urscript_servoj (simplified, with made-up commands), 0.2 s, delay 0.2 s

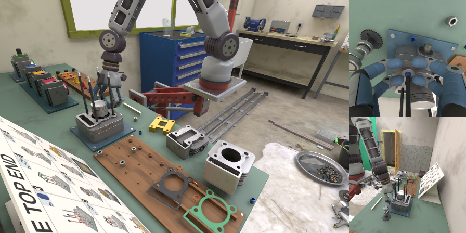R joints 113 35 115 34 19 -159, 107 -529 73, 7 -29 -95, 97 25 0, 15, tips 18 -16 131, 18 15 130, -18 16 130, -18 -16 130. Torso joints 395. Camera 717 -839 445, -53 66 -53, 75 66 7
servoj([1.9808, 0.6092, 2.0115, 0.5937, 0.3292, -2.7781])
rq_move(225)
set_thumb([0.018, -0.016, 0.131])
set_index([0.018, 0.015, 0.130])
set_middle([-0.018, 0.016, 0.130])
set_ring([-0.018, -0.016, 0.130])
set_torso([0.395])

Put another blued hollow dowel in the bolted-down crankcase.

servoj([1.9925, 0.5858, 2.0347, 0.5931, 0.3329, -2.7882])
rq_move(221)
set_thumb([0.018, -0.017, 0.131])
set_index([0.018, 0.017, 0.130])
set_middle([-0.018, 0.017, 0.130])
set_ring([-0.018, -0.016, 0.131])
